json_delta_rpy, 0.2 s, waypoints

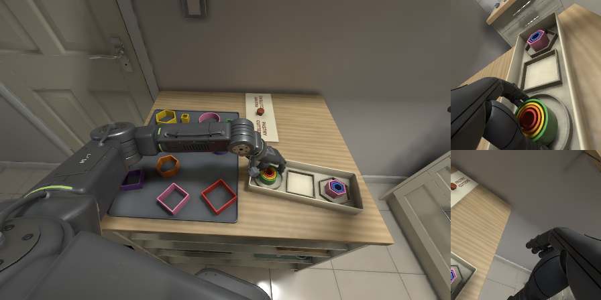R 466 -295 321, 0 0 -100, 100 0 0, 81, tips 13 -10 103, 18 89 104, 3 90 105, -11 90 102, -24 88 86. L 464 -8 34, -3 -3 -100, -56 83 -1, 64, tips 13 -1 105, 20 -78 106, 6 -78 105, -8 -34 51, -18 -34 45. Base. Head 18 51. Camera 126 23 530, 60 20 -77, 32 -95 0

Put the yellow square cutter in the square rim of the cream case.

{"right": {"position": {"x": 0.0, "y": 0.1, "z": 0.0}, "rotation": {"roll": 0.0, "pitch": -0.1, "yaw": 0.0}}, "left": {"position": {"x": -0.1, "y": 0.0, "z": 1.7}, "grip": 0.81, "thumb": {"thumb_x": 0.0, "thumb_y": 0.9, "thumb_z": -0.1}, "index": {"index_x": 0.0, "index_y": -0.6, "index_z": 0.0}, "middle": {"middle_x": 0.0, "middle_y": -0.7, "middle_z": 0.0}, "ring": {"ring_x": -0.1, "ring_y": 0.2, "ring_z": 1.7}, "little": {"little_x": 0.1, "little_y": 0.9, "little_z": 3.1}}, "base": {"forward": -0.1, "left": -0.1, "turn_left": 0.0}}
